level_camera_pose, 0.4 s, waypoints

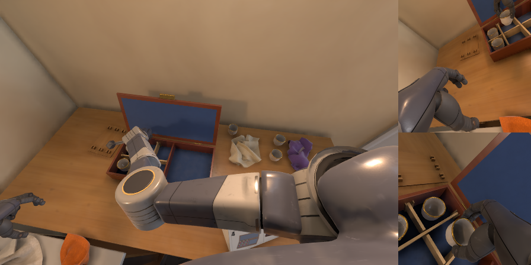R -276 667 421, 0 100 0, -30 0 95, 49, tips 15 12 124, 24 77 125, 6 76 125, -10 43 56, -22 42 51. L -526 551 76, 0 100 0, 13 0 -99, 72, tips 15 -3 124, 24 -90 126, 7 -91 125, -10 -40 66, -21 -39 59. Base. Head -19 53. Camera 1553, 0 80 60, 100 0 0
R431667355500600500470500595049t500500500i500500500m500500500r500500500l500500500 L368638269500600500513500401072t500500500i500500500m500500500r500500500l500500500 B500500500 E500500

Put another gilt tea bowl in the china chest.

R430675355500600500470500595035t501516498i499492499m500493498 Li500501500
